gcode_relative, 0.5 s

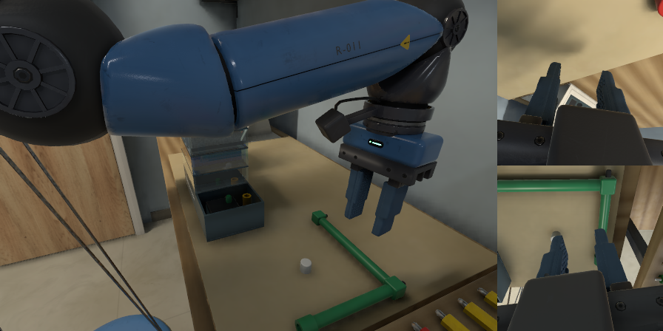R 538 -212 137, -6 -1 -100, 18 -98 0, 32. L 474 356 92, 30 30 -90, -71 70 0, 42. Base. Camera 288 -417 347, 32 85 -42, 93 -36 -2

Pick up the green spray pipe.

T1 G91 G1 X19.2 Y-39.3 Z-35.9 A-0.8 B3.0 C-9.7 S32.4
